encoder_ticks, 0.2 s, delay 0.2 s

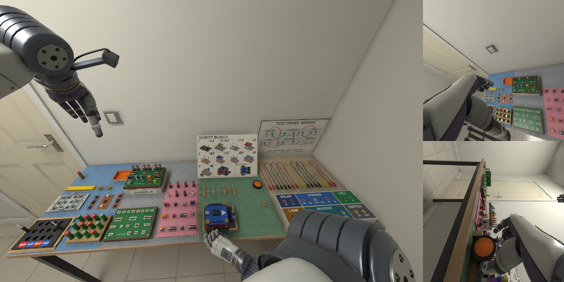R joints -43 14 -5 106 3 16 -50, 338 -238 57, 79 -34 -52, 55 76 34, 47, tips 15 4 125, 15 89 126, 6 43 74, -10 41 64, -22 40 57. L joints 107 12 -74 77 68 -96 61, 614 -8 589, 0 0 -100, -100 0 0, 96, tips 15 12 123, 21 -106 124, 4 -106 125, -13 -107 122, -28 -104 102. Torso joints 857. Base. Camera 121 -54 786, 65 -50 -57, -61 -80 0
1563,2205,1988,3255,2086,2227,1483,47,15,4,125,15,89,126,6,43,74,-10,41,64,-22,40,57,3262,2187,1207,2930,2822,950,2745,96,15,12,123,21,-106,124,4,-106,125,-13,-107,122,-28,-104,102,857,0,0,2048

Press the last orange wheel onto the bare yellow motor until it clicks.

1496,2187,2058,3432,2100,2079,1493,48,15,4,125,15,90,125,6,43,73,-10,40,66,-22,40,59,3262,2185,1207,2928,2822,951,2745,96,15,12,123,21,-106,124,4,-106,125,-13,-107,122,-28,-104,102,857,0,0,2048
